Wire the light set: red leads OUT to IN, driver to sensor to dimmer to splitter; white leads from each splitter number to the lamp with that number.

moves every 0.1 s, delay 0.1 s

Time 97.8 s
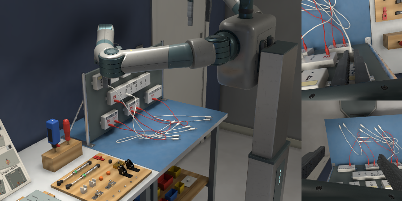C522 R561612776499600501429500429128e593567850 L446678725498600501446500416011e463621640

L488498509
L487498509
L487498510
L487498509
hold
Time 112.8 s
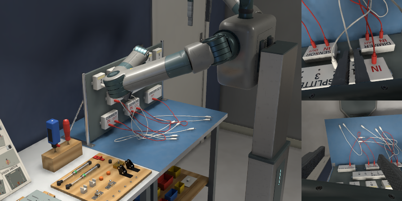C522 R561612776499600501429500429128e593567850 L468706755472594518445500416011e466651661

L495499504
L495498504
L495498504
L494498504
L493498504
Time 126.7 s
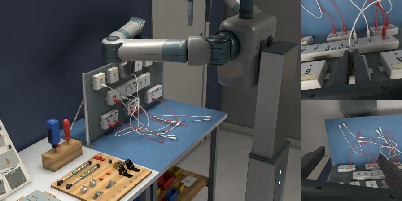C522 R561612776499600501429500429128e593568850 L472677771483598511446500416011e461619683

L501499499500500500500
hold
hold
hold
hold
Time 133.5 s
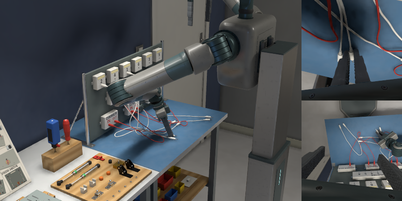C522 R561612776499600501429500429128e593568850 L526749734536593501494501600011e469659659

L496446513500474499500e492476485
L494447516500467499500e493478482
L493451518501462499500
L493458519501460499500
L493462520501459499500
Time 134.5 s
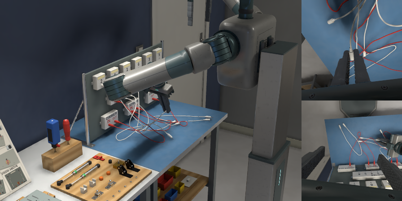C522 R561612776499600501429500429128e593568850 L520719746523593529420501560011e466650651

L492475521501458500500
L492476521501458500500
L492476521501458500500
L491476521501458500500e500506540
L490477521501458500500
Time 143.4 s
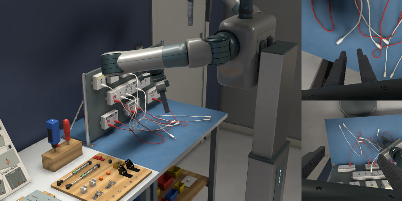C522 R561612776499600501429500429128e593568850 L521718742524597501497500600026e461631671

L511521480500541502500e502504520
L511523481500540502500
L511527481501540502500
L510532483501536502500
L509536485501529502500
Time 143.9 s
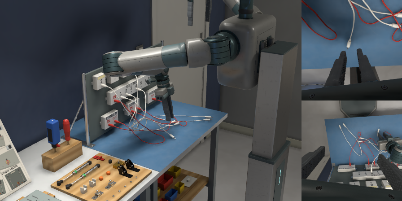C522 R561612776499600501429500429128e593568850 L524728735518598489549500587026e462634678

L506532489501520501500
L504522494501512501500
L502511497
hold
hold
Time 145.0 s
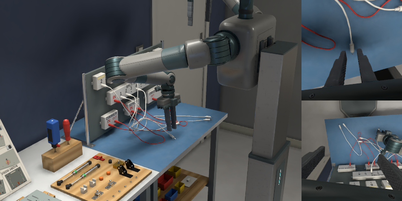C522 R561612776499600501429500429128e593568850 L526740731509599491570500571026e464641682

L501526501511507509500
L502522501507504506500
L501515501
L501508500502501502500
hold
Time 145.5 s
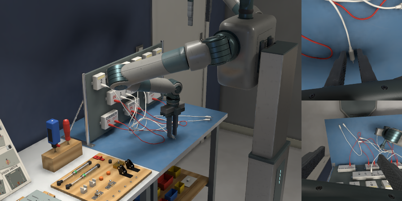C522 R561612776499600501429500429128e593568850 L526749732499600502575500566026e466650681

hold
hold
hold
L501499499500500500474
hold
hold
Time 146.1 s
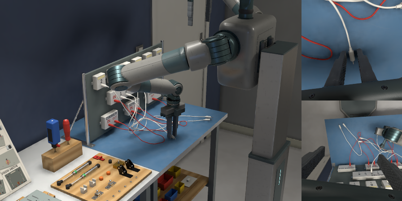C522 R561612776499600501429500429128e593568850 L526749732498600502575500566024e467650681

hold
L499489500500497500500
L497472500500492500500
L494456500499483499500
L490446499498473498500
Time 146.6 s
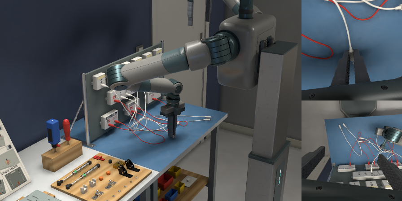C522 R561612776499600501429500429128e593568850 L526747732498600502574500568011e466649681

L487445499498466498500
L485448499498461498500
L485453499499460498500
L484457499499459497500e494475478
L484460498499459497500
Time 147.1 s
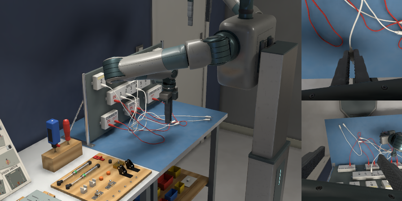C522 R561612776499600501429500429128e593568850 L521727732500600500539500592011e463639674

L484462499499459497500
L485464499500459497500
L484466499500459497500
L484467499501459497500
L484468499501459497500
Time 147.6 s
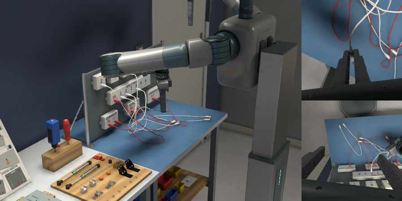C522 R561612776499600501429500429128e593568850 L514713732504600501485500599011e461631665

L484468499501459497500
L484469499501459497500
L484470500501459498500e500483478
L484470500502459498500
L484471500502459498500
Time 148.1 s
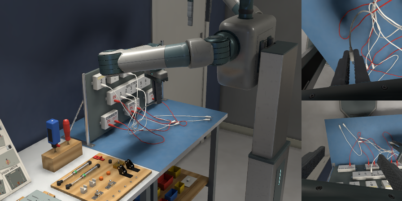C522 R561612776499600501429500429128e593568850 L507701732507600505435500576011e461625655

L484471500503459499500
L484471499503459499500
L483471500503459499500
L483471500503459499500
L482471501503459499500
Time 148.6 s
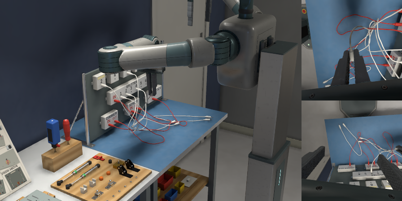C522 R561612776499600501429500429128e593568850 L501690732504599512405500531011e462619647

L482472501502459500500e501485492
L481472501502459500500e501484494
L481473502503459501500e501483497
L480473502503459501500e501484499
L479474503503459502500e500484502
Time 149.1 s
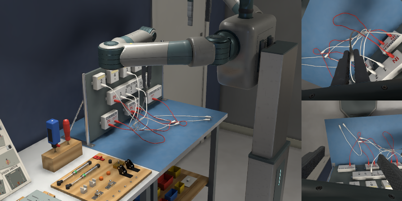C522 R561612776499600501429500429128e593567850 L493679732497599516403500477011e463614643

L477474504502459502500
L474477506502459502500
L468481510502459502500
L460492517502465502500
L451507526501476502500
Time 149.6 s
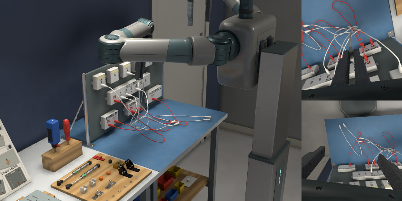C522 R561612776499600501429500429128e593568850 L483670734486598514429500429011e462608645

L448519531
L451524531e496513522
L463521524
L478512514
hold
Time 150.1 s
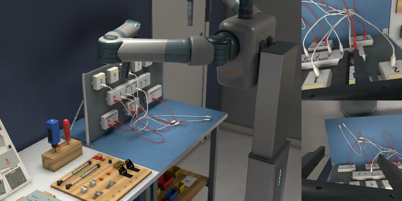C522 R561613776499600501429500429128e593568850 L465676744483598511446500416011e461611653

hold
hold
L501500500
hold
hold
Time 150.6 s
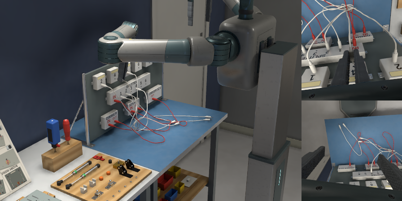C522 R561612776499600501429500429128e593568850 L462677746482598512446500416011e461612654

hold
L502499501
hold
hold
hold
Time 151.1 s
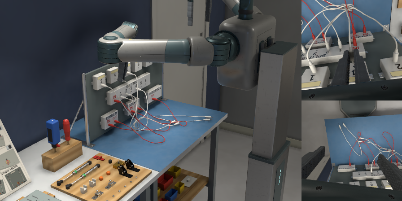C522 R561612776499600501429500429128e593568850 L462677746482598512445500416011e461612655

hold
L501499500
L499498501
L497498502
L496498503
L496499504
L495499504
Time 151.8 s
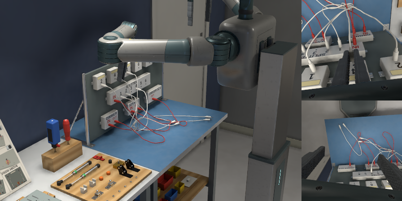C522 R561612776499600501429500429128e593568850 L461677747482598511445500416011e461612655

L495499504
L495499504
L494498505
L494498506
L493498506
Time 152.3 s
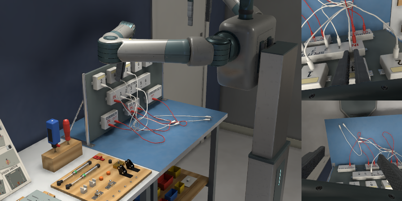C522 R561612776499600501429500429128e593568850 L459677748482598511446500416011e461612656

L493497506
L492497507502500501500
L491497508
L489497509
L490497508
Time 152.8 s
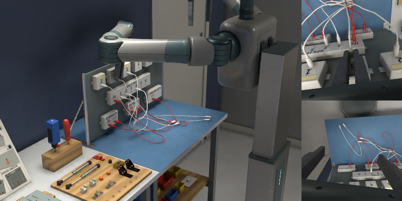C522 R561612775499600501429500429128e593568850 L457677749484598511446500416011e461612658

L500499501500500500500
L500499501501500502500
hold
hold
L500499502501500501500
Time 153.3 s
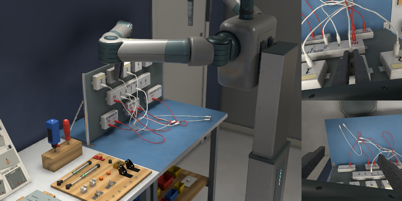C522 R561612776499600501429500429128e593568850 L457677749484598510446500416011e460612658

hold
L502499500500500500500
hold
hold
hold
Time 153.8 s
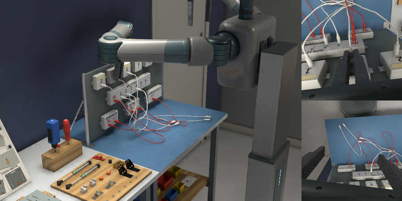C522 R561612776499600501429500429128e593568850 L457677749484598510446500416011e460612658

hold
hold
hold
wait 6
L502499500500500500515
hold
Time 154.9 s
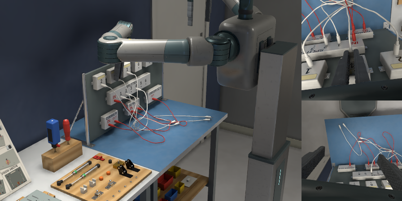C522 R561612776499600501429500429128e593568850 L457677749483598510446500416011e461612657

hold
hold
L502496499
L506487497502500502500
L514477492
L530471483502501502500
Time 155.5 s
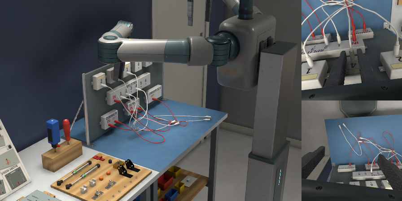C522 R561612776499600501429500429128e593568850 L458676749483598511446500416026e461612657

L548473478501505501500
L563488484501515501500
L572505494500526501500e499501503
L574519506501535501500
L573527514501540501500
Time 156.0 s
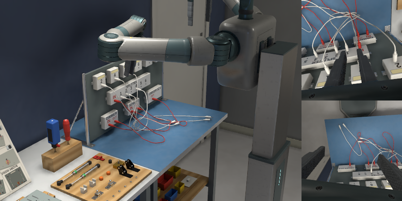C522 R561612775499600501429500429128e593568850 L475669743482597515436500423026e461609653

L571530519501541500500
L569531521502542500500
L568531522502542500500
L566531523503542500500e501524541
L565531523503542500500e501523541
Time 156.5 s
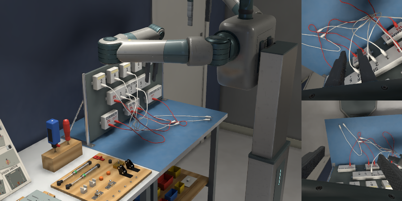C522 R561612776499600501429500429128e593568850 L501681750492597524406500467026e460616664

L564532524503542500500
L563532524503542499500
L563533524503542499500
L562533525503542499500
L562534524503541499500
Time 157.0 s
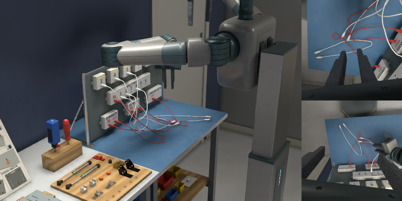C522 R561612776499600501429500429128e593568850 L525693760507596528403500522026e461625681

L562535524502541498500
L562536524502541498500
L562537525502542498500
L561539525502542498500
L561541525502542498500e531524557
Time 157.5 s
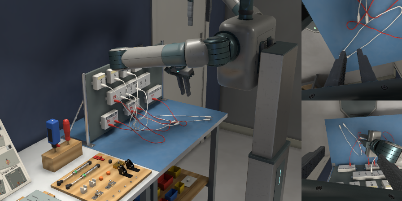C522 R561612776499600501429500429128e593568850 L549707769523595522429501570026e468636702

L561544524502541497500e536524557
L559548523502540497500e540527555
L555551521502537497500
L543551516502530498500
L530544511501521499500
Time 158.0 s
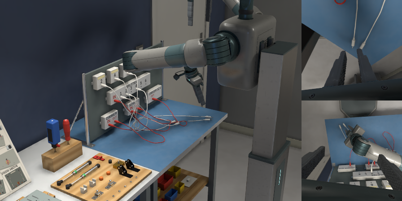C522 R561612776499600501429500429128e593568850 L572725779534594507476501597026e482646725

L517530505501512499500
hold
hold
hold
hold
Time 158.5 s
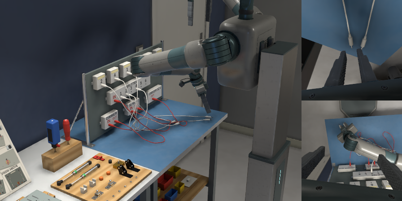C522 R561612776499600501429500429128e593568850 L580737782537593501495501600026e490654731

hold
hold
hold
L499499498
L499499497
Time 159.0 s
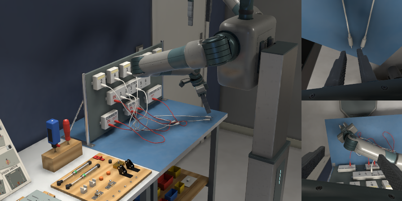C522 R561612776499600501429500429128e593568850 L580737782537593501495501600026e490654731

hold
hold
hold
L499509499
L498519499500501500500
L497528498
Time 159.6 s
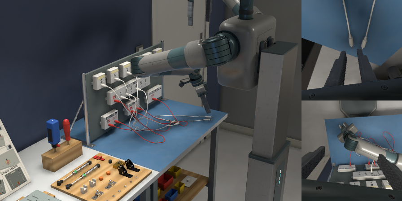C522 R561612776499600501429500429128e593568850 L579737782537593501495501600026e490654731

L497529498
L498527498
L499521499501501501500
L500514499
hold
